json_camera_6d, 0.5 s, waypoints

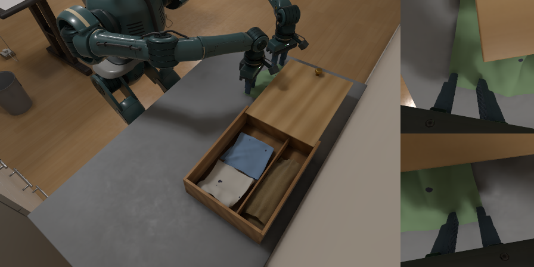R 189 -174 1007, 6 59 81, -53 70 -48, 29. L 315 -282 1077, 6 59 81, -87 42 -25, 30. Base. Camera 739, -6 -59 -80
{"right": {"position": [0.189, -0.174, 1.007], "rotation": [0.849, 0.397, -0.349, -0.526, 0.705, -0.476], "gripper": 0.029}, "left": {"position": [0.315, -0.282, 1.077], "rotation": [0.485, 0.692, -0.534, -0.873, 0.422, -0.245], "gripper": 0.030}, "base": [0.000, 0.000, 0.000]}

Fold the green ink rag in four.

{"right": {"position": [0.189, -0.170, 1.013], "rotation": [0.849, 0.398, -0.349, -0.526, 0.705, -0.476], "gripper": 0.029}, "left": {"position": [0.315, -0.279, 1.081], "rotation": [0.485, 0.692, -0.535, -0.872, 0.423, -0.245], "gripper": 0.030}, "base": [0.000, 0.000, 0.000]}
